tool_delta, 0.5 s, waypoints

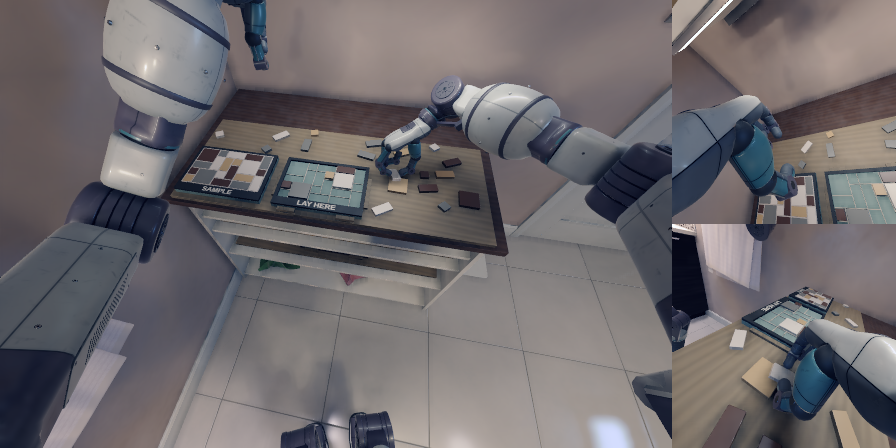R 179 588 569, -6 95 -30, -100 -8 -4, 10, tips 24 35 133, 26 77 136, 9 54 83. L -161 279 620, 0 100 0, 16 0 -99, 33, tips 23 -22 138, 24 -95 140, 9 -54 93. Base. Camera 615, 0 84 55, 100 0 0

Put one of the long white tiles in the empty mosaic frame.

R541551483505480509490t500507497i501492497m500501496 L500500500500500500501t500500500i500500500m500500500
